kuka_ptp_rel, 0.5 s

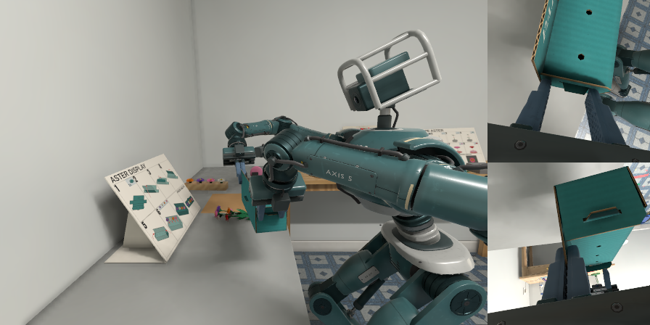R joints 111 28 -104 84 -34 61 -59, 478 15 210, -15 68 -71, -98 -22 -1, 1. L joints 120 77 -105 117 124 -72 -39, 393 236 183, 11 -56 -82, -98 -22 1, 40. Torso joints 266. Base. Camera 412 788 416, 7 -98 -19, -100 -7 -4

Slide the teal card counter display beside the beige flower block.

R: GRIP(0.0)
SET_base({forward 3.3, left -71.2, turn_left 6.58})
